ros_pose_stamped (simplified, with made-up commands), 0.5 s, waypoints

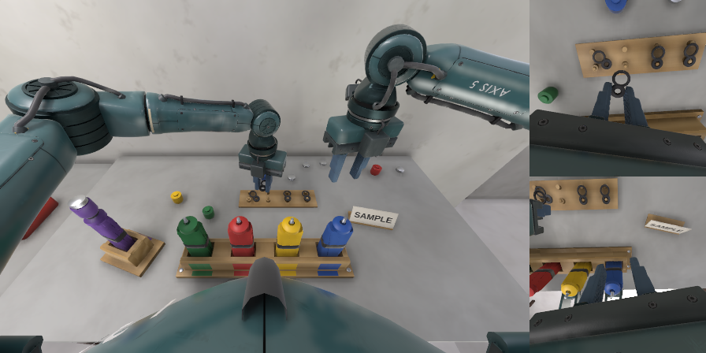R 392 -165 225, -1 0 -100, 20 -98 0, 38. L 475 5 95, 0 0 -100, -30 -95 0, 20. Base. Head 0 45. Camera 111 0 498, 71 0 -71, 0 -100 0
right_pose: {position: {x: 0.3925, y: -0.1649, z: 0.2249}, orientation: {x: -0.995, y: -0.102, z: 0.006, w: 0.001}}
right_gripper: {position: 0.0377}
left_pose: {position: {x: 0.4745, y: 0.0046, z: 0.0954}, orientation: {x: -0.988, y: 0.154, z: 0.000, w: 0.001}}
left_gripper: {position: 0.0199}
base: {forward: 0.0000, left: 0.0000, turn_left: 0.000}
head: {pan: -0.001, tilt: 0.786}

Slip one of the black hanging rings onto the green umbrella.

right_pose: {position: {x: 0.4768, y: -0.1404, z: 0.1172}, orientation: {x: -0.998, y: -0.059, z: 0.002, w: 0.001}}
left_pose: {position: {x: 0.4061, y: 0.0634, z: 0.1742}, orientation: {x: -0.853, y: 0.522, z: 0.002, w: 0.000}}
left_gripper: {position: 0.0002}
